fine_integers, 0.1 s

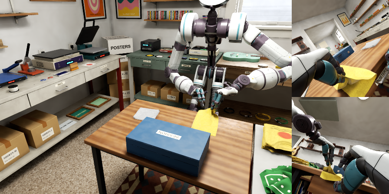R 515 67 816, 78 46 -42, 47 0 88, 50, tips 21 23 153, 30 93 155, 6 93 154. L 650 171 861, 47 -25 -85, -75 39 -53, 0, tips 23 -51 154, 33 -66 156, 6 -60 153. Base. Camera 1824 294 1456, -80 -42 -42, -45 89 -2
51508,6665,81562,13995,18796,13815,4958,2144,2323,15319,2980,9337,15457,560,9306,15436,65014,17058,86117,-14428,23705,-6886,0,2281,-5115,15437,3280,-6598,15601,604,-5965,15345,0,0,0

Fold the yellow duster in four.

51530,6659,81551,13989,18818,13828,4949,2175,2246,15300,2976,9349,15456,564,9299,15440,65821,16605,86641,-13763,25275,-6408,0,2435,-7922,14317,2888,-4584,14777,652,-5459,15074,10,-2,2
